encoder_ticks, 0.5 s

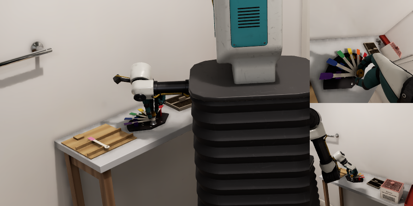R joints -2 13 93 -24 -99 101, 324 -414 49, 0 0 -100, -23 -97 0, 31, tips 15 24 124, 24 70 126, 7 70 125, -10 41 63, -21 39 58. Torso joints 445. Base. Camera 80 1389 840, 12 -92 -38, -99 -9 -9
2029,2192,3103,1780,917,3194,31,15,24,124,24,70,126,7,70,125,-10,41,63,-21,39,58,445,0,0,2048

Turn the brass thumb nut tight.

1792,2361,3277,1981,1351,2717,32,14,23,124,24,70,126,7,70,125,-10,41,66,-21,39,59,445,0,0,2048
